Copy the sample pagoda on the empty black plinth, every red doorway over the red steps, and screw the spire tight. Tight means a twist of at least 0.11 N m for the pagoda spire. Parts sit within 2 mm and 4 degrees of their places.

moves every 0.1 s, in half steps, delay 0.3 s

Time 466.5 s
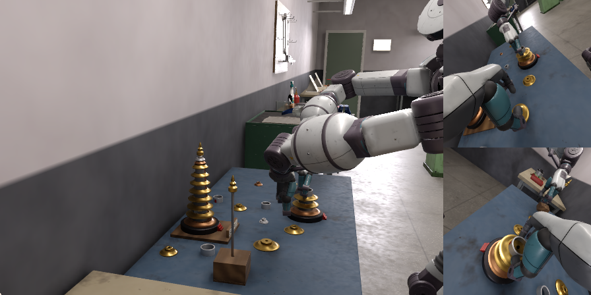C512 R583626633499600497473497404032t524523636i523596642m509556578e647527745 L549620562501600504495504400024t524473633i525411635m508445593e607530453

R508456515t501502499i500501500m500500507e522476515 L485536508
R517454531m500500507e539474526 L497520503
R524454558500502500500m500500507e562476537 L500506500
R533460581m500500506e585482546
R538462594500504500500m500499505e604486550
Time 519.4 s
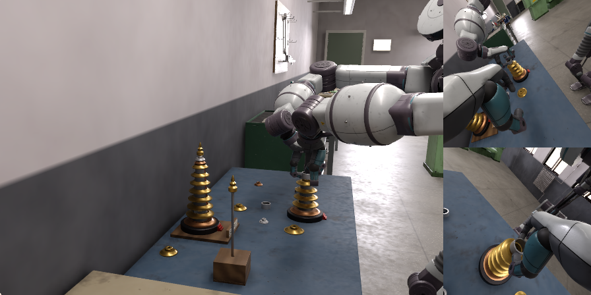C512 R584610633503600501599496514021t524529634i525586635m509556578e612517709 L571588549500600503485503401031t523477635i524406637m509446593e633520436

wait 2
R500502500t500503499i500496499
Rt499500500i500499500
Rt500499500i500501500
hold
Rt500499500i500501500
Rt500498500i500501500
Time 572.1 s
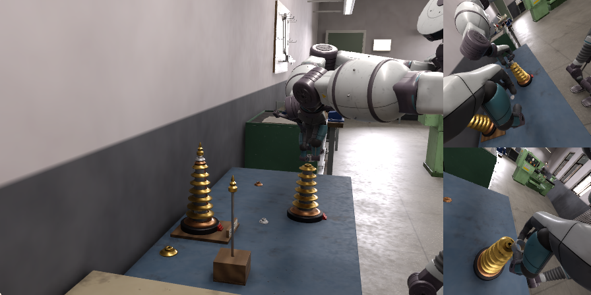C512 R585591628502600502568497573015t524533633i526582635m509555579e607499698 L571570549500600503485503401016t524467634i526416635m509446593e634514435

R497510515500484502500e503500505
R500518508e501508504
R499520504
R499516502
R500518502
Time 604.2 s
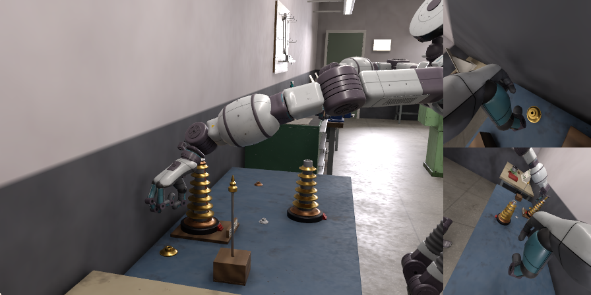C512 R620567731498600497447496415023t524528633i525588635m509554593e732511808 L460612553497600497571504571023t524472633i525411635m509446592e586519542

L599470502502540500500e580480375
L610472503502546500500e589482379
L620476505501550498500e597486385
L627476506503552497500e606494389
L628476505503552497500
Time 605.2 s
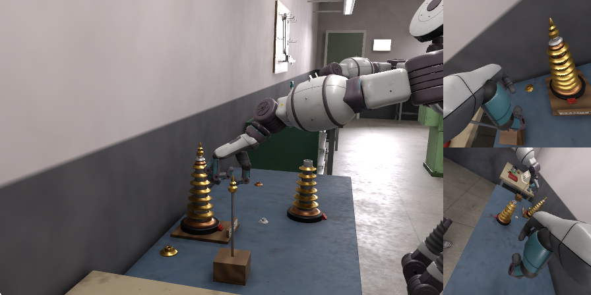C512 R620567731498600497447496415023t524528633i525588635m509554593e732511808 L510592554495600499600505508023t524472633i525411635m509446592e628509489

L611480528501554498500
L594488552501554496500
L578494578503552495500
L564498600503552495500
L557500612501552496500
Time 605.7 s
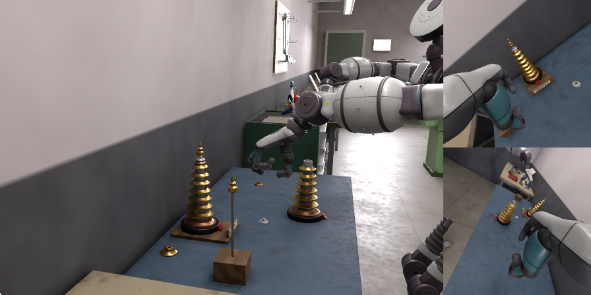C512 R621567731498600497447496415023t524528633i525588635m509554593e732511808 L544585559495600500590505457023t524472633i525411635m509446592e658518473

L556502616501552496500e440474524
L554502617501554498500e431468530
L554500617501554498500e424464536
L554504617501552498500e416466546
L552500617503552497500
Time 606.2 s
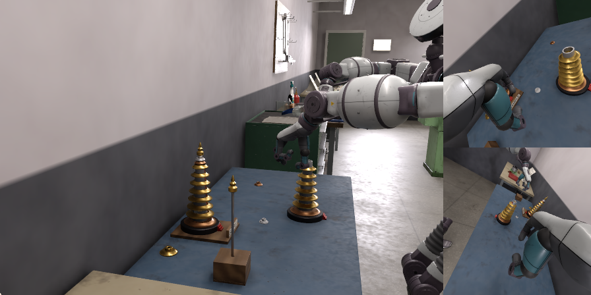C512 R620567731498600497447497415023t524528633i525588635m509554593e732510808 L561585586497600502561503421023t524472633i525411635m509446592e647514478

L552500619503552497500
L553504613501550498500e408474571
L549506606501548498500e412478572
L539510588501538498500e427488564
L529520563501526498500e446502550
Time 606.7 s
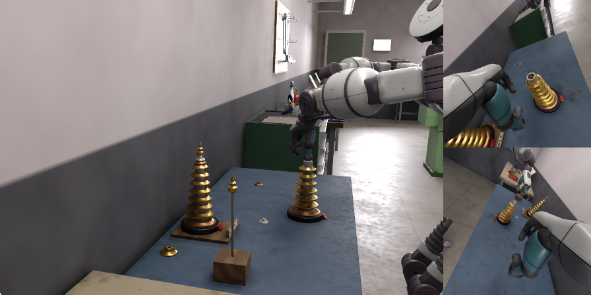C512 R620567731498600497447497415023t524528633i525588635m509554593e732510808 L575585617499600503518503402023t524472633i525411635m509446592e624506492

L515514538502516500500e469502528
L508516515e485506514
L503506503502502500500e497504503
L502504500e500502500
hold
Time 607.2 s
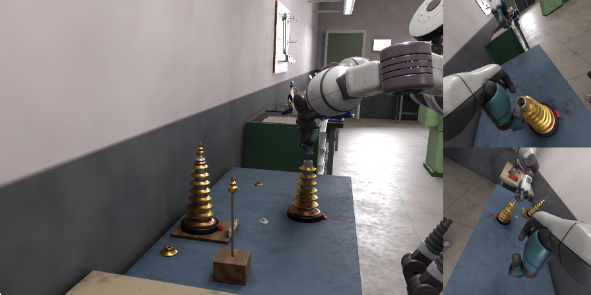C512 R620568731498600497447497415023t524528633i525588635m509554593e732511808 L583588634500600503492503400023t524472633i525411635m509446592e612504503

hold
hold
hold
L498504500
L498510500
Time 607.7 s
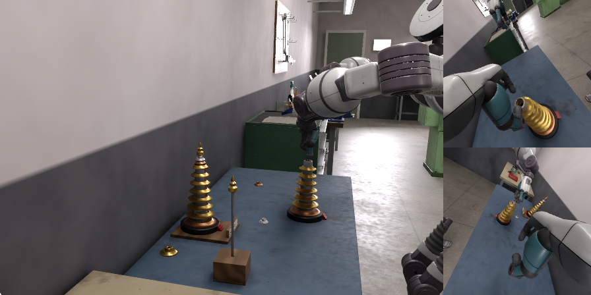C512 R620567731498600497447496415023t524528633i525588635m509554593e732511808 L584589634500600503491503400023t524472633i525411635m509446592e612505504

L498516500
L500520500
L500524500
L500524500
L500520500
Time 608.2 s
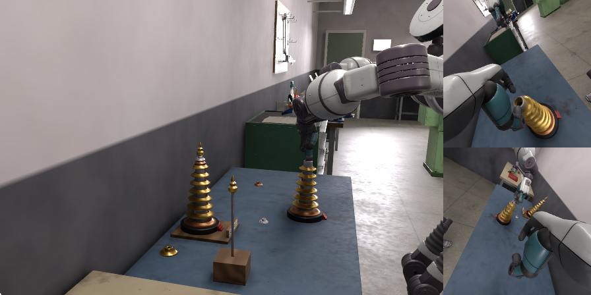C512 R620567731498600497447496415023t524528633i525588635m509554593e732511808 L583591634500600503491503400023t524472633i525411635m509446592e611506504

L500516500
L500512500
hold
L500502500
hold
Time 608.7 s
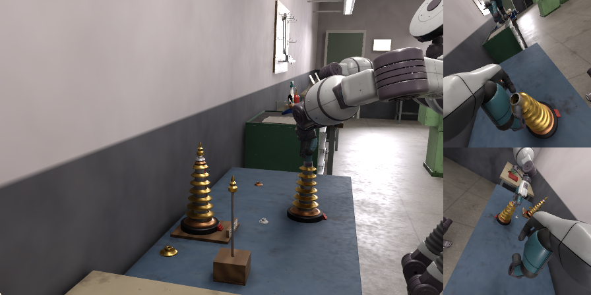C512 R620567731498600497447496415023t524528633i525588635m509554593e732511808 L583597634500600503491503400023t524472633i525411635m509446592e610508505

hold
Lt500497500i500503500
Lt500496500i500505500
hold
Lt500497500i500505500
Li500505500
Lt500502500i500501500
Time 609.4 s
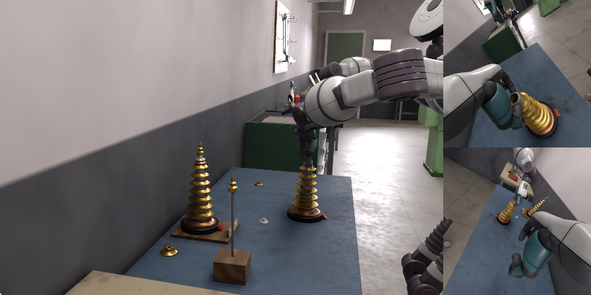C512 R620567731498600497447496415023t524528633i525588635m509554593e732511808 L583597634500600503491503400018t524469633i525415635m509446592e610508505

Lt500500499i500502499m500500499
Lt501496498i501504498m500500496
Lt501494498i501505498
Lm500500496
Lt500494499i501507498m500500496
Lm500500496
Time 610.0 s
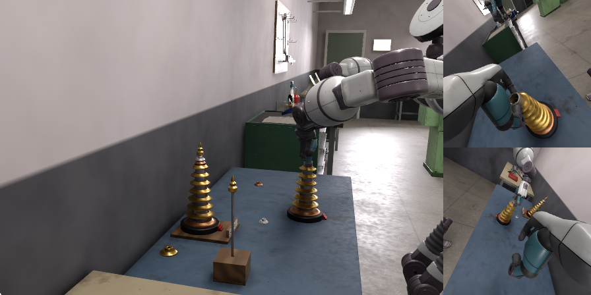C512 R620567731498600497447496415023t524528633i525588635m509554593e732511808 L583597634500600503491503400016t524469633i526418635m509446591e610508505

Lt500494498m500500496
Lm500500496
hold
Lt500497499i500504499m500500499
Lt500501500i500501500m500500502
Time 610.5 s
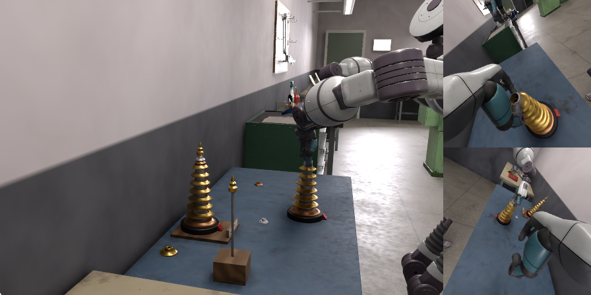C512 R620567731498600497447496415023t524528633i525588635m509554593e732511808 L583597634500600503491503400014t524467633i526419635m509446584e610508505

Li500499500
Lt500501500
Lt500501500
Lt500502500i500499500
Lt500506501i499495499m500500501
Lt500506500i499493499m500500505
Lt500502500i499496500m500500506
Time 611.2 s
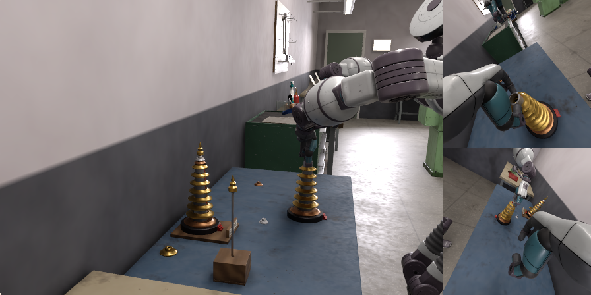C512 R620567731498600497447496415023t524528633i525588635m509554593e732511808 L583597634500600503491503400017t524469633i526417635m509446584e610508505

Li500499500m500500506
Lm500500504
Lm500500503
L500498500500496500500
L500496500500488500500e505486495
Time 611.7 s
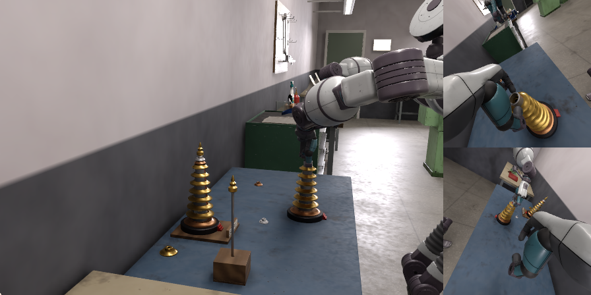C512 R620567731498600497447496415023t524528633i525588635m509554593e732511808 L583597634500600503491503400024t524473634i525411635m509446591e610508505

L500496498500478500500
L500496500500464500500
L502496500500454500500e515496486
L502498500500450502500e519526477
L500500498500448502500e518548479
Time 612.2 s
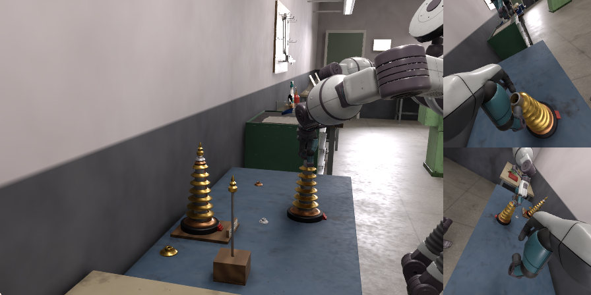C512 R620567731498600497447496415023t524528633i525588635m509554593e732511808 L583596634500600503507503400024t524473634i525411635m509446593e612505503

L499502496500446502500
L498498499500444502500
L500498500500448502500
L500498502499458502500
L500500500499472502500
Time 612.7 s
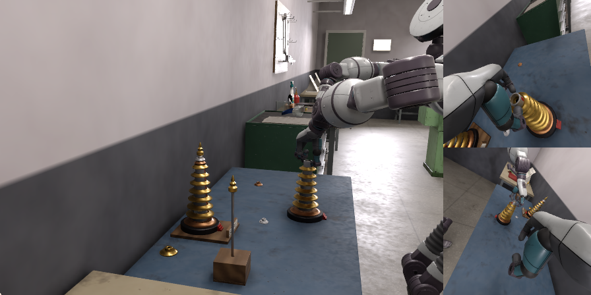C512 R620567731498600497447496415023t524528633i525588635m509554593e732511808 L583596634499600503553503415024t524473634i525411635m509446593e615513499

L500500500500484502500
hold
hold
hold
hold
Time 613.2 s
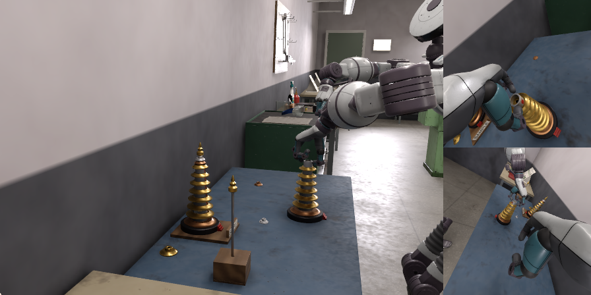C512 R620567731498600497447496415023t524528633i525588635m509554593e732511808 L583596634498600503571504430024t524473634i525411635m509446593e614517501

L500506498498500500500t500497500i500502501
L501508498t500495500i500505501
L501506498
Lt500497500i501506500
Li501506500
Lt500503499i500501499
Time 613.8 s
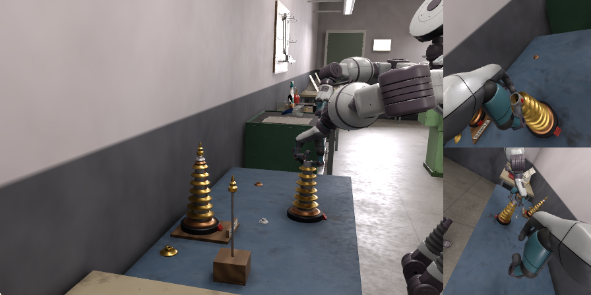C512 R620567731498600497447496415023t524528633i525588635m509554593e732511808 L583597633498600502571503429018t524469634i525415636m509446593e614517501

Lt500500499i500502498m500500499
Lt501496498i501504497m500501496
L500500500t500494498i501506497
L500500500500502500500i501506498m500500496
L500498500500510500500t500495499i501508498m500500496
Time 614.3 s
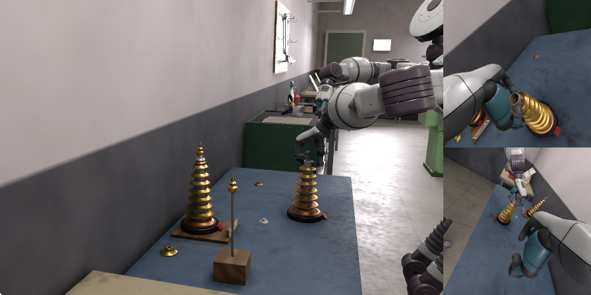C512 R620567731498600497447496415023t524528633i525588635m509554593e732511808 L583597633498600502571503429016t524469633i526418635m509446591e614517501

L500498500500518500500m500500496
L500498500500532500500m500500496
L500498500500542500500t500495498m500500496e507476494
L500500502501548498500
L499502502501546498500m500500497
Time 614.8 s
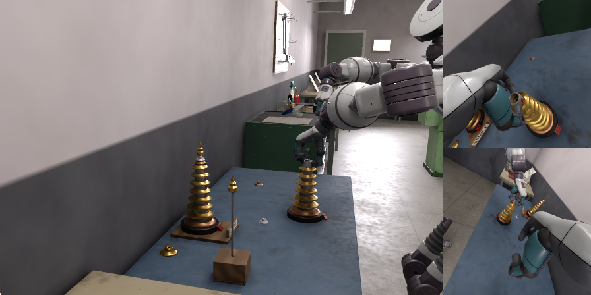C512 R620567731498600497447496415023t524528633i525588635m509554593e732511808 L583597633498600502564503423014t524467633i526419635m509446585e614517500

L498504500502538500500
L500506500502526500500m500499498
L500506500500514498500
Lm500498498
L500506500
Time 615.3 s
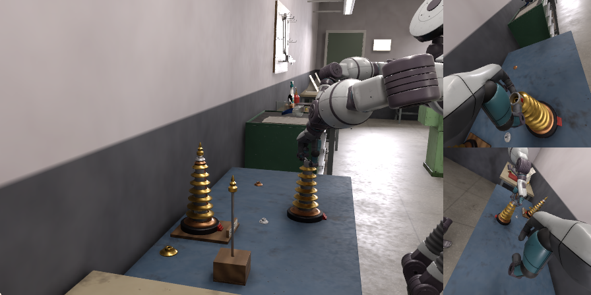C512 R620567731498600497447496415023t524528633i525588635m509554593e732511808 L583597634498600504530504405014t524467633i526418635m509446581e615511500

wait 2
Lt500498499i501504499
Lt500500501i500501500
Lt500501500i500499500
hold
Lt500501500i500499500
Lt500502500
Lt500506501i499496500
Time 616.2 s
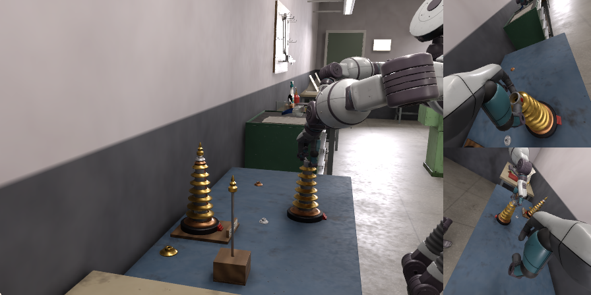C512 R620567731498600497447496415023t524528633i525588635m509554593e732511808 L583598634499600503526503404017t525468633i526417635m509444578e614511501

hold
Lt500502500i500496500m500501503
Lm500502508
L500498500m500502509
L500492500t500499500m500501509
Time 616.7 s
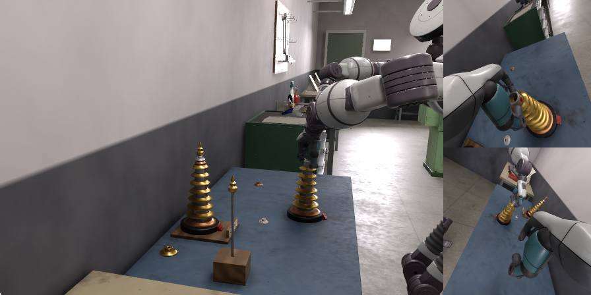C512 R620567731498600497447496415023t524528633i525588635m509554593e732511808 L583598634499600503526503404024t525473634i525413635m509444578e614511501

L500480498i500501500m500499506
L500470498m500499504e505484497
L488464493500496500500e509482494
L472464484500492500500m500500501e514486489
L450472469500486500500m500500501e522494479
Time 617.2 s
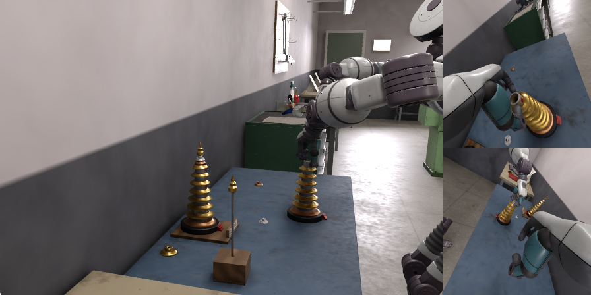C512 R620567731498600497447496415023t524528633i525588635m509554593e732511808 L583595633499600503526503404023t524472633i525412635m509446591e615510500

L427484451500478500500e524498478
L410494439500472500500e524502480
L400498433500470500500e521504483
L396498432500468500500e517502486
L398508431498468500500e508508492
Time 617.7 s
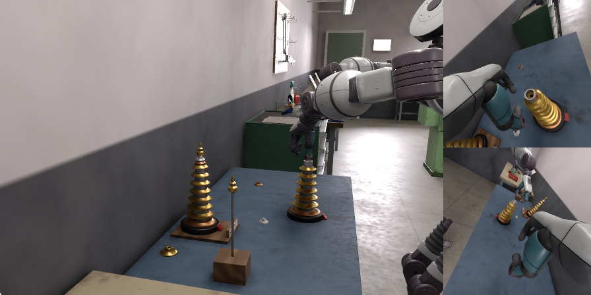C512 R620568731498600497447496415023t524528633i525588635m509554593e732511808 L571589625499600503539503408022t524472633i525412635m509446593e620508495

L394498432499468502500e503500497
L395504430499468502500e500500500
L395498430499468502500
L395498430499468502500
L395506430498468500500
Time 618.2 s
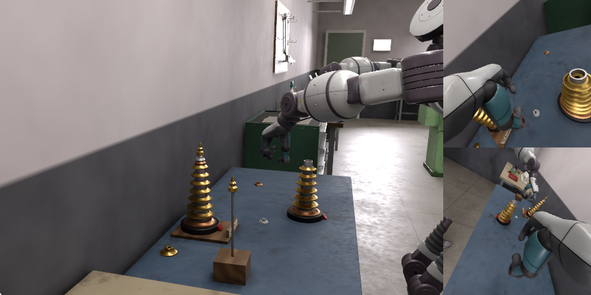C512 R620568731498600497447497415023t524528633i525588635m509554593e732511808 L543589607499600503563503423022t524472633i525412635m509446593e622509493

L394502432499468502500e483496514
L394502434499470502500e474494522
L396502432499470502500e473494525
L396502432499468502500
L398508431497468503500
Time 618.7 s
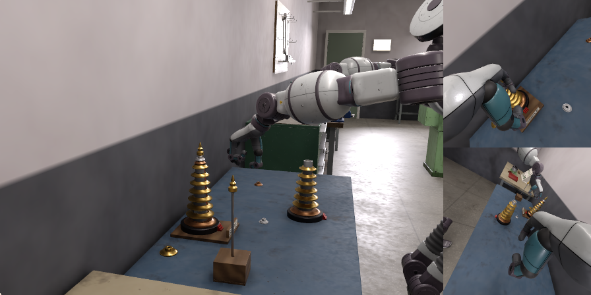C512 R620567731498600497447496415023t524528633i525588635m509554593e732511808 L518588590498600503581503442022t524472633i525412635m509446593e620509496

L398520433497468503500
L397528436499468502500e459508544
L399538437499468502500e451510554
L401542437497468503500e450520559
L408546441497470503500e449526563
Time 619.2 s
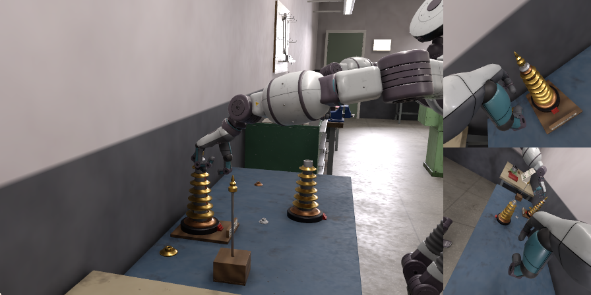C512 R620567731498600497447497415023t524528633i525588635m509554593e732511808 L488591570498600502595503470022t524472633i525412635m509446593e609510506

L420550449499474502500
L438546461499480502500
L461548474497486503500
L481548488
L493548497
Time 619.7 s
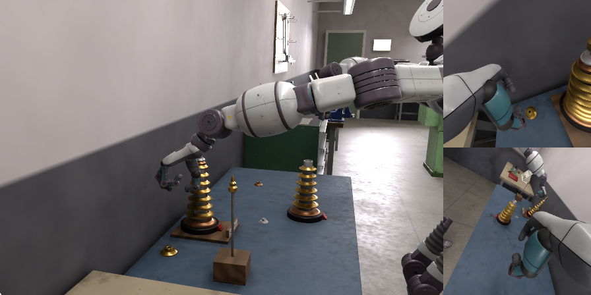C512 R620567731498600497447497415023t524528633i525588635m509554593e732511808 L466600556498600501600502493022t524472633i525412635m509446593e598515519

L498548500
L499548502e495520513
L500548502e493518514
L500548500
L502548500500498500500
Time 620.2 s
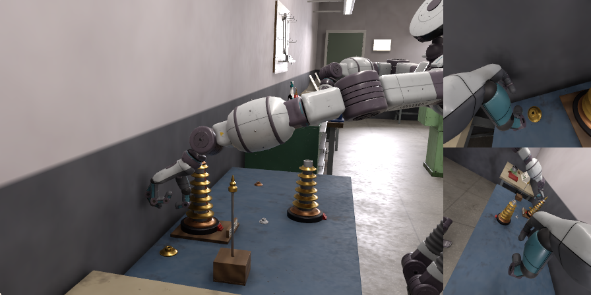C512 R620567731498600497447496415023t524528633i525588635m509554593e732511808 L461613552497600500600503500022t524472633i525412635m509446593e594523526

L500548502
L500546500
L500546500
L500544498
L500540500
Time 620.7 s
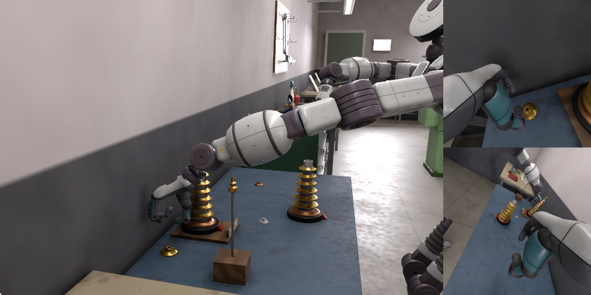C512 R620567731498600497447496415023t524528633i525588635m509554593e732511808 L460627553497600500600503500022t524472633i525412635m509446593e592531531

L500532500
L500520502
L500510500
hold
hold
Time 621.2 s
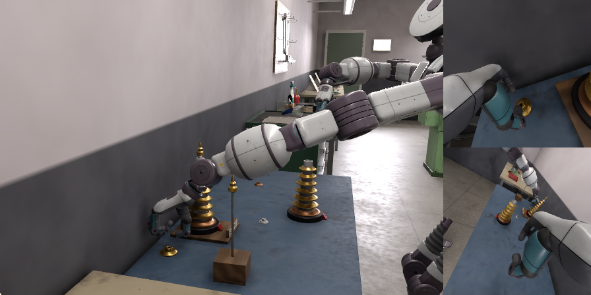C512 R620567731498600497447496415023t524528633i525588635m509554593e732511808 L461637553497600500600503500022t524472633i525412635m509446593e592538534

hold
L500504498t500496500i500504500
L498508499t500495500i501505500e497502507
L498516499i501505500e497508513
L496522499i500503500e497516515
L496526499t500498500e498522517
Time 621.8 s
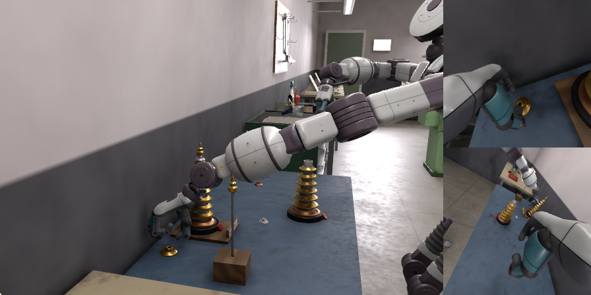C512 R620567731498600497447496415023t524528633i525588635m509554593e732511808 L460638552497600500600503500021t524471633i525413635m509446593e592538534

L498528499t500502500e500522516
L498518499t500500499i501503499m500500499
L500520500t499500500i500500499m499500500
L500520500t500499500i500501500
L498514500t500499500i500499500m500500501
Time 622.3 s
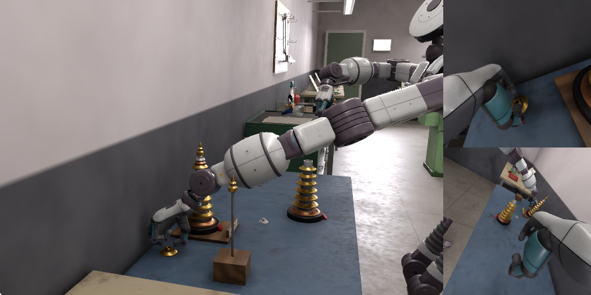C512 R620567731498600497447496415023t524528633i525588635m509554593e732511808 L459644552497600500600503500014t525467633i526418635m509446593e591543539

L500512500i500499501
L502514500t500499501
hold
Li499499501
hold
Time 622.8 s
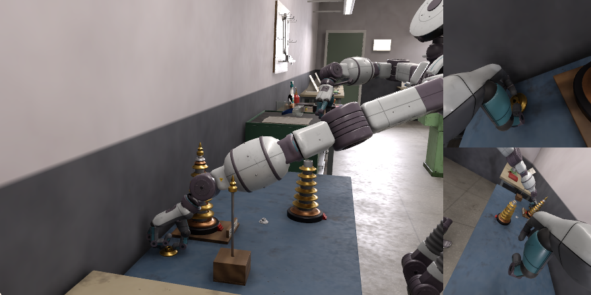C512 R621567731498600497447496415023t524528633i525588635m509554593e732511808 L460646552497600500600503500013t524465632i526419635m508446593e590546541

Lt500500502
Li500500501
L500504498t500501501i500504501
L501496498
L502496500i500505500
Li501505500
Li501505500
Lt500499500i500501500
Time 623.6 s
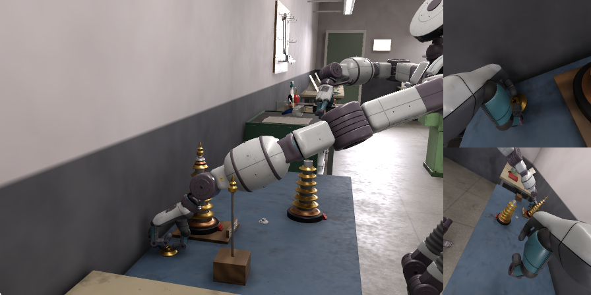C512 R620568731498600497447496415023t524528633i525588635m509554593e732511808 L460646552497600500600503500012t524466633i526421635m509446593e591545540

Lt501493498i501505497m500500498
Lt501492497i501505496m500501496
Lt501495498i501503498
Lt501494498i501505498m500500496
Li501506498m500500496
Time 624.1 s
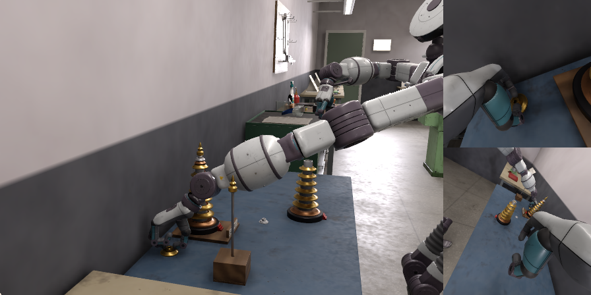C512 R620567731498600497447496415023t524528633i525588635m509554593e732511808 L460645552497600500600503500008t524464633i527426635m509446592e591544539

Lt500493498i501507497m500500496
L500500500t500492497i501508496m500500496
L500494500t500491497i501509496m500500496
L498484500m500500496
L498466499t501490496i502510495m500499497
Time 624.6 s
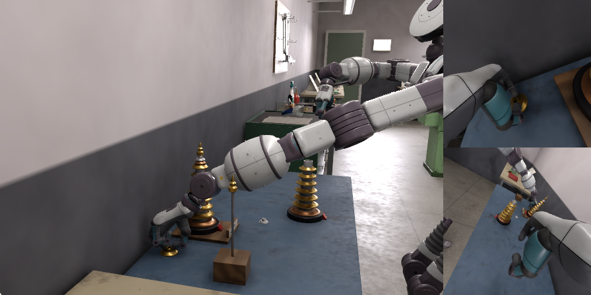C512 R620567731498600497447496415023t524528633i525588635m509554593e732511808 L460645552497600500600503500007t524464633i527426635m509446585e591544539

L500450498t502489495
L502436500t502488495i502510495m500499499e504450472
L500428500i502511495e504446474
L500424500i502511494e506450474
L500426500t502487495i502512494m500500501e509454475
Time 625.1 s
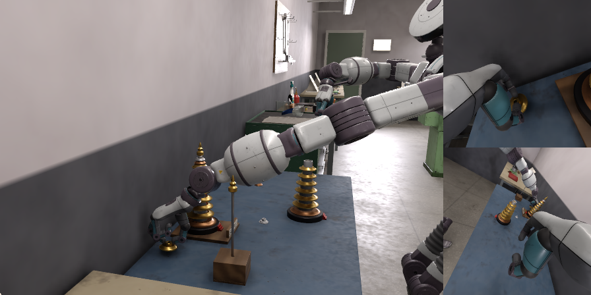C512 R620567731498600497447496415023t524528633i525588635m509554593e732511808 L460637552497600500600503500008t524464634i527426636m509445581e591537534

L500428502t502486494e507458478
L500428500i502513493e508460480
L500426502t502485493e510462479
L505428503500502500500e513462476
L519434510500506500500t502484493i502515492m500500499e516460470
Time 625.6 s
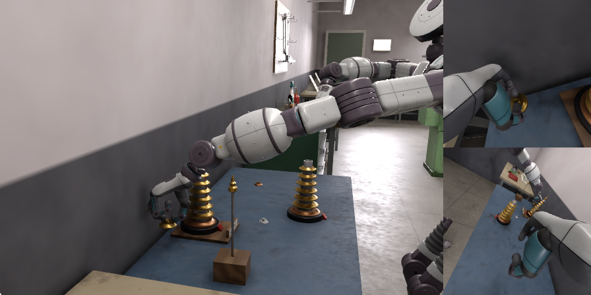C512 R620567731498600497447496415023t524528633i525588635m509554593e732511808 L460618552496600500600504500007t524463634i528426636m509445581e593525528

L536444524502512500500
L560460539502520500500
L580470551500526498500t502483492i501516491m500500499
L594474560500530498500e546476440
L599478565501532498500e547480444
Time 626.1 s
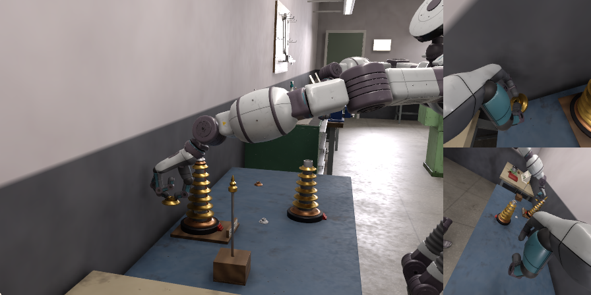C512 R620567731498600497447496415023t524528633i525588635m509554593e732511808 L465602556496600500600504494007t524463634i529426636m509445580e599515518

L602480567503534497500e546486448
L602482567501534498500e544492453
L602482567501534498500e538494460
L602482569501534498500e535498465
L602482569503534497500e532498470
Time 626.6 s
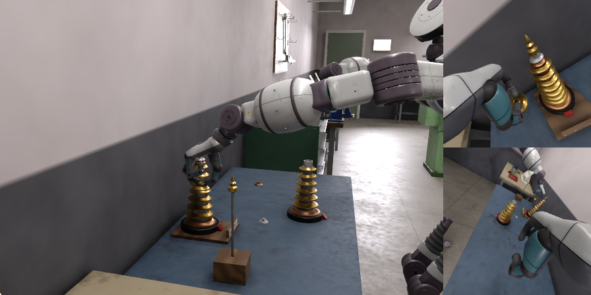C512 R620567731498600497447496415023t524528633i525588635m509554593e732511808 L487596570496600500595504470007t524463634i527426636m509445580e609510506

L602480567503534497500e531498472
L602480567501534498500e526498478
L604482566501534496500e521498483
L602480567501534496500e517498486
L602482567501534498500e514498489
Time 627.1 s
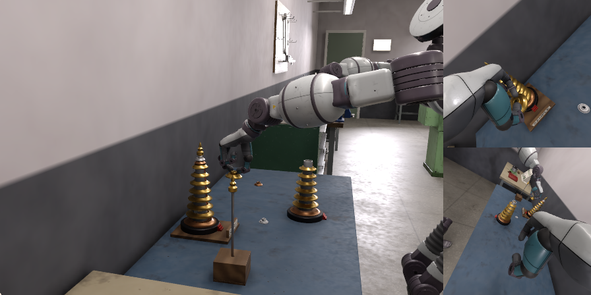C512 R620567731498600497447496415023t524528633i525588635m509554593e732511808 L514591588496600502582505443007t524463634i527426636m509445580e619509496

L602484567501534498500e510498491
L600478567501534498500e502494500
L602480569501534498500e499494502
L602484569501534496500e493496506
L597478566501532498500e490492511
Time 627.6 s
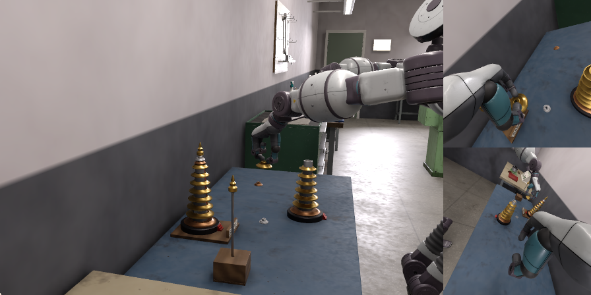C512 R620567731498600497447496415023t524528633i525588635m509554593e732511808 L544585607497600503558504419007t524463634i527426636m509445580e624508492

L594490562499530496500e483494514
L576494552500526498500e481496517
L556500538501520498500e485498514
L534502521501512498500
L514508509
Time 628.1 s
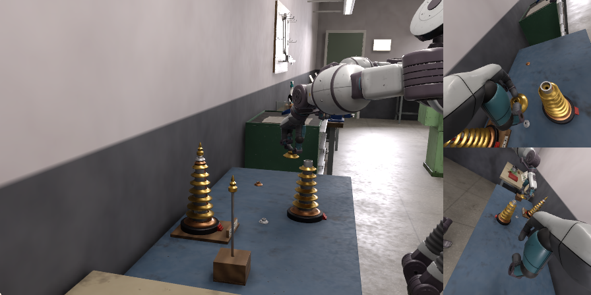C512 R620567731498600497447496415023t524528633i525588635m509554593e732510808 L567581622498600503536503407007t524463634i527426636m509445580e622507494

L505504503
hold
hold
hold
hold
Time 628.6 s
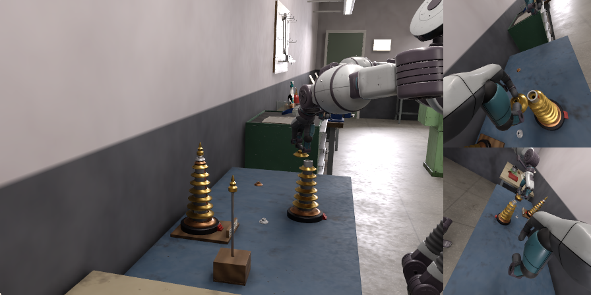C512 R620567731498600497447496415023t524528633i525588635m509554593e732510808 L576582628499600503526503404007t524463634i527426636m509445580e620507496

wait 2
L503500503
L508502508
L518506516
L526508523
L528510524
L528512522
